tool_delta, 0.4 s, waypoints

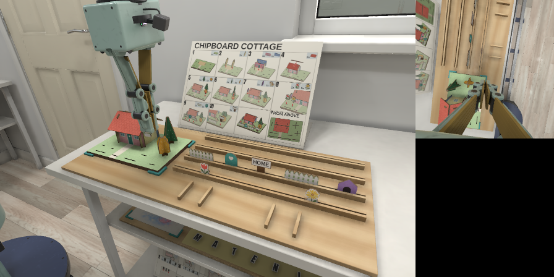R -150 230 524, 2 100 0, -46 1 -89, 2. Base. Camera 382, -3 47 88, 100 6 0

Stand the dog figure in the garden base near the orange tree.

R437469550500497500498 B500500500
